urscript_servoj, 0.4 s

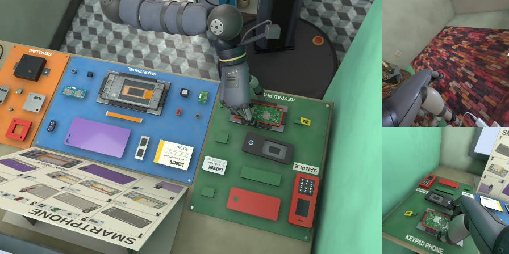R joints 40 57 -45 132 37 -77 90, 494 -178 33, 15 43 -89, 94 -34 0, 33, tips 15 13 124, 15 80 126, 6 43 74, -10 40 66, -21 39 60. L joints 15 14 8 139 1 -51 85, 537 280 286, 89 -45 5, -41 -84 -36, 96, tips 15 12 123, 21 -106 124, 4 -106 125, -13 -107 122, -28 -104 102. Torso joints 611. Camera 822 -257 804, -36 -10 -93, 5 99 -13
servoj([0.6943, 0.9905, -0.7833, 2.3055, 0.6463, -1.3451, 1.5679]) # right
rq_move(167) # right
set_thumb([0.015, 0.013, 0.124]) # right
set_index([0.015, 0.080, 0.126]) # right
set_middle([0.006, 0.043, 0.074]) # right
set_ring([-0.010, 0.040, 0.066]) # right
set_little([-0.021, 0.039, 0.060]) # right
servoj([0.2657, 0.2394, 0.1482, 2.4235, 0.0109, -0.8907, 1.4878]) # left
rq_move(0) # left
set_thumb([0.015, 0.012, 0.123]) # left
set_index([0.021, -0.106, 0.124]) # left
set_middle([0.004, -0.106, 0.125]) # left
set_ring([-0.013, -0.107, 0.122]) # left
set_little([-0.028, -0.104, 0.102]) # left
set_torso([0.611])

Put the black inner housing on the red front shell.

servoj([0.7699, 0.9145, -0.7831, 2.2130, 0.6705, -1.3865, 1.5264]) # right
rq_move(161) # right
set_thumb([0.015, 0.012, 0.124]) # right
set_index([0.015, 0.081, 0.126]) # right
set_middle([0.006, 0.044, 0.073]) # right
set_ring([-0.010, 0.041, 0.065]) # right
